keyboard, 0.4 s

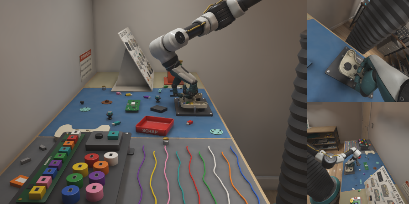R 121 340 1078, -7 100 0, 100 7 -4, 3, tips 17 32 106, 19 57 107, 6 44 71, -10 40 63, -22 39 56. Base. Camera 372, 0 31 95, 100 0 0

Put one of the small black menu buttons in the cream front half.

> a35 r24 s12 e8 j2 z2 thumb 0 2 0 index 0 1 1
